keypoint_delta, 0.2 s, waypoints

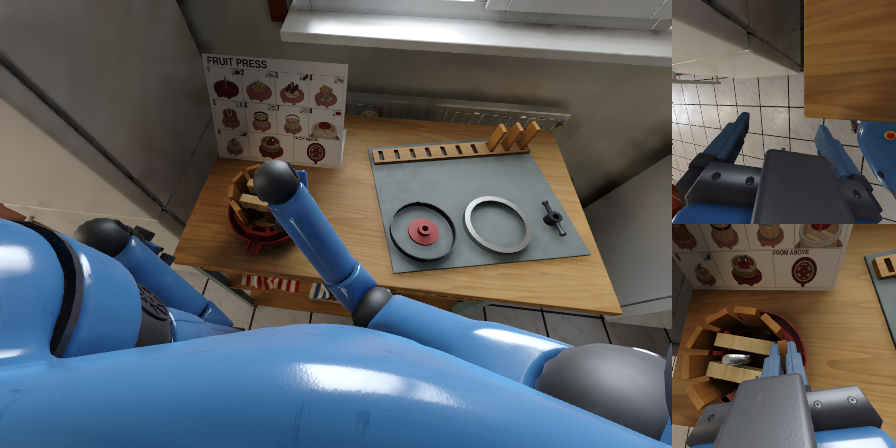R -116 538 406, -6 80 59, 99 0 10, 11. L -476 618 253, -30 92 27, 87 38 -32, 94. Base. Camera 686, 0 88 48, 100 0 0

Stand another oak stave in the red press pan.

R500505502511503498490503495 L500500500 B500500500
